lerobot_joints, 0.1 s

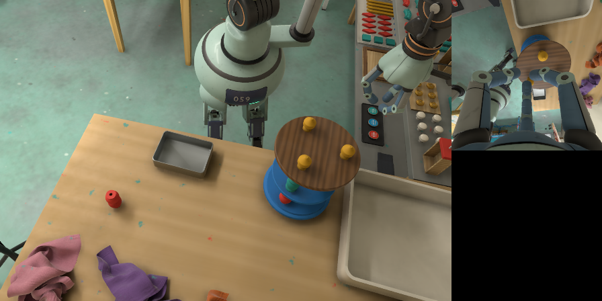R joints -28 8 90 -3 76 90, 406 206 411, 0 1 -100, 48 -88 -1, 16, tips 0 -20 143, 12 7 141, -12 7 141. Torso joints 291. Base. Camera 828 -226 962, -51 12 -85, 13 99 6
{"j1.pos": -27.8, "j2.pos": 8.2, "j3.pos": 90.0, "j4.pos": -3.0, "j5.pos": 75.7, "j6.pos": 89.9, "grip.pos": 11, "thumb_x.pos": 0.0, "thumb_y.pos": -20.5, "thumb_z.pos": 143.0, "index_x.pos": 11.9, "index_y.pos": 6.9, "index_z.pos": 140.9, "middle_x.pos": -11.9, "middle_y.pos": 7.1, "middle_z.pos": 140.8, "t1.pos": 290.7, "forward.pos": 0.0, "left.pos": 0.0, "turn_left.pos": 0.0}

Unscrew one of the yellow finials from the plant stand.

{"j1.pos": -26.1, "j2.pos": 9.4, "j3.pos": 90.0, "j4.pos": -3.2, "j5.pos": 74.6, "j6.pos": 106.4, "grip.pos": 32, "thumb_x.pos": 0.0, "thumb_y.pos": -30.7, "thumb_z.pos": 146.8, "index_x.pos": 26.5, "index_y.pos": 15.1, "index_z.pos": 146.6, "middle_x.pos": -26.6, "middle_y.pos": 15.4, "middle_z.pos": 146.6, "t1.pos": 290.7, "forward.pos": 0.0, "left.pos": 0.0, "turn_left.pos": 0.0}
